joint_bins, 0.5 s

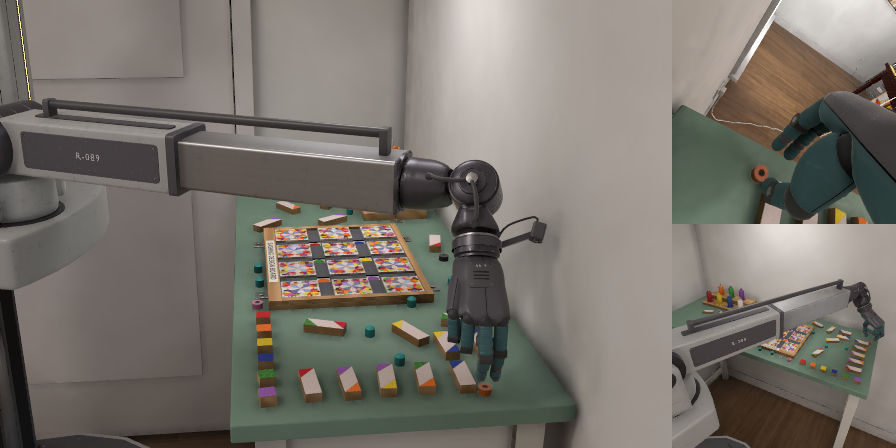R joints 11 90 320 -36 -80 76, 861 -260 48, 0 0 -100, 10 -99 0, 28, tips 15 26 122, 24 69 123, 6 69 123, -9 32 78, -19 32 70. Torso joints 550. Base. Camera 814 -1173 557, -16 93 -34, 99 17 0

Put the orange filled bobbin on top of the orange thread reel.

127 120 129 127 134 134 78 128 128 128 128 128 128 128 128 128 128 128 128 128 128 128 128 128 128 128
